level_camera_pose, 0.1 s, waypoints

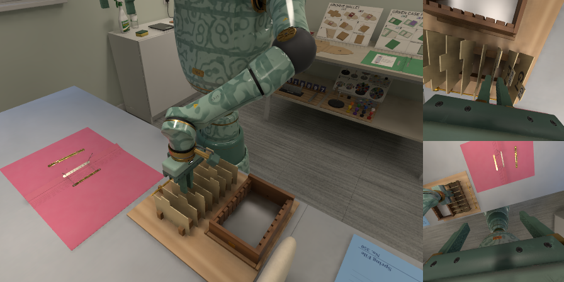R -247 120 725, 0 100 0, -76 0 65, 110. L -69 531 470, 1 100 0, -61 0 -79, 13. Base. Camera 1389, 0 62 79, 100 0 0
R438530431500600500424500565110 L483633367501600500439500421013 B500500500

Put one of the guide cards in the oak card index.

L483638367501600499439500421013 B500500499
